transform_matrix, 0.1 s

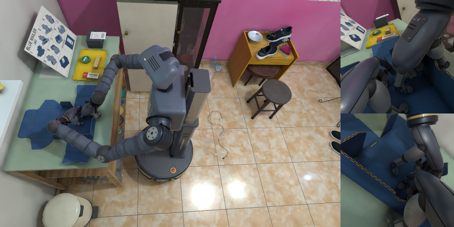R 486 -14 14, -11 -1 -99, 99 13 -11, 40, tips 15 8 117, 15 84 117, 6 43 74, -10 40 66, -21 39 60. L 545 -20 18, -35 -21 -91, -8 98 -19, 46, tips 14 -3 114, 15 -84 117, 6 -44 74, -10 -40 66, -21 -39 59. Base. Camera 88 562 1184, -8 -47 -88, -100 1 8
right matrix: -0.125 0.985 -0.115 0.486 0.992 0.126 -0.005 -0.014 0.009 -0.115 -0.993 0.014; gripper: 0.040; thumb: 0.015 0.008 0.117; index: 0.015 0.084 0.117; middle: 0.006 0.043 0.074; ring: -0.010 0.040 0.066; little: -0.021 0.039 0.060
left matrix: -0.933 -0.080 -0.352 0.545 -0.006 0.978 -0.206 -0.020 0.361 -0.190 -0.913 0.018; gripper: 0.046; thumb: 0.014 -0.003 0.114; index: 0.015 -0.084 0.117; middle: 0.006 -0.044 0.074; ring: -0.010 -0.040 0.066; little: -0.021 -0.039 0.059
base: 0.000 0.000 0.000

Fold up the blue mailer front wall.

right matrix: -0.126 0.984 -0.129 0.486 0.992 0.125 -0.012 -0.015 0.004 -0.130 -0.992 0.007; gripper: 0.042; thumb: 0.016 0.007 0.118; index: 0.015 0.087 0.118; ring: -0.010 0.040 0.065
left matrix: -0.930 -0.085 -0.358 0.546 -0.004 0.975 -0.220 -0.018 0.368 -0.203 -0.907 0.051; gripper: 0.030; thumb: 0.016 -0.019 0.112; index: 0.016 -0.076 0.117; middle: 0.006 -0.044 0.072; ring: -0.010 -0.040 0.064; little: -0.021 -0.039 0.058
